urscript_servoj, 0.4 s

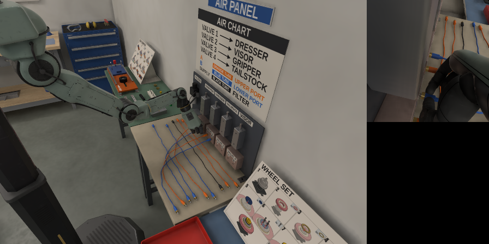R joints 6 37 52 -34 -85 127, 735 -193 42, 41 -7 -91, -52 -84 -17, 0, tips 20 43 128, 24 67 131, 8 54 76, -13 51 68. Torso joints 744. Base. Camera -123 -789 889, 61 52 -60, 65 -76 1
servoj([0.1054, 0.6432, 0.9118, -0.5880, -1.4808, 2.2128])
rq_move(255)
set_thumb([0.020, 0.043, 0.128])
set_index([0.024, 0.067, 0.131])
set_middle([0.008, 0.054, 0.076])
set_ring([-0.013, 0.051, 0.068])
set_torso([0.744])
set_base([0.000, 0.000, 0.0000])

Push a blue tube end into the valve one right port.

servoj([0.1104, 0.6644, 0.8783, -0.5881, -1.4637, 2.2181])
set_thumb([0.026, 0.061, 0.118])
set_index([0.028, 0.050, 0.121])
set_middle([0.008, 0.054, 0.077])
set_base([0.000, 0.000, -0.0004])
